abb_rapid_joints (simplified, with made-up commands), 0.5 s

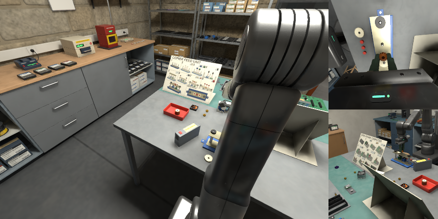R joints -11 21 98 0 60 101, 465 15 124, 0 0 -100, 100 0 0, 21. Torso joints 419. Base. Camera -96 46 625, 67 42 -61, 53 -85 0
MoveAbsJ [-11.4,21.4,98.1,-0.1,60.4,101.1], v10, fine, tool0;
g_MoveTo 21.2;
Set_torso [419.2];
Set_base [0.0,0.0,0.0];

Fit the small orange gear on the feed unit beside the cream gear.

MoveAbsJ [-11.3,22.9,99.3,-0.1,57.6,101.1], v40, fine, tool0;
g_MoveTo 0.0;
Set_base [0.1,0.2,0.0];
